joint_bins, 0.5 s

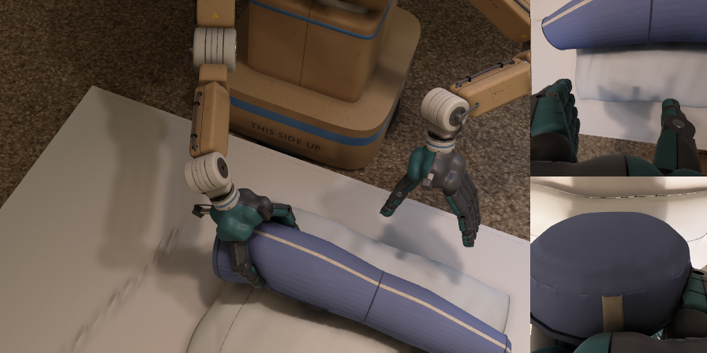R joints 71 -3 54 30 -81 -160, 705 122 253, 0 53 -85, -100 -1 -1, 106, tips 0 -69 180, 43 63 184, 14 63 184, -14 63 184, -43 63 184. L joints 10 61 129 34 -84 126, 510 430 319, 35 20 -92, 1 -98 -21, 156, tips 0 97 180, 43 -93 183, 14 -93 183, -14 -93 183, -43 -93 183. Torso joints 9. Camera 1447 353 1673, -54 -18 -82, -38 92 5

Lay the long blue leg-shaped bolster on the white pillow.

130 127 113 129 140 122 148 128 128 128 128 128 128 128 128 128 128 127 128 128 128 128 128 128 128 128 128 128 255 128 128 128 128 128 128 128 128 128 128 128 128 128 128 128 128
